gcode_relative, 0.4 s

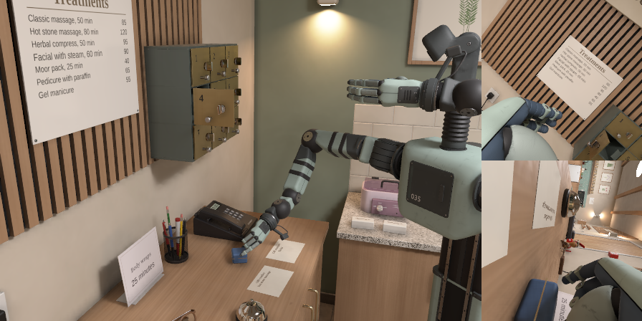R 509 -383 36, 73 -24 -65, 49 84 24, 55, tips 13 -7 104, 13 85 105, 5 37 62, -8 34 55. L 413 48 624, -8 -100 3, -100 9 4, 81, tips 13 10 103, 18 -89 104, 3 -89 105, -11 -90 102. Camera 1079 766 726, -42 -86 -28, -90 44 0

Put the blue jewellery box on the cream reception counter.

T1 G91 G1 X-25.4 Y8.7 Z57.0 A0.2 B0.1 C-0.3 S55.5
T2 G91 G1 X-0.2 Y-0.4 Z0.1
